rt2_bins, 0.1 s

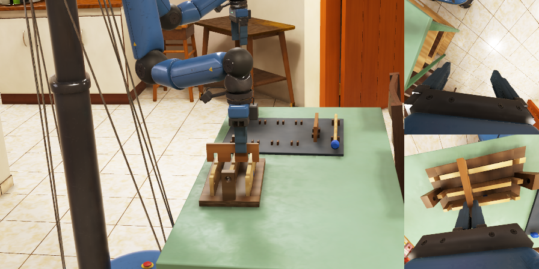R 276 -522 115, 0 0 -100, 40 92 0, 9. L 556 358 208, 0 0 -100, 0 100 0, 94. Base. Camera -169 -1976 705, 22 92 -34, 97 -25 -6

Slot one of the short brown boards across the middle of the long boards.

0 128 127 122 129 129 128 254 128 128 128 128 128 128 0 128 128 128
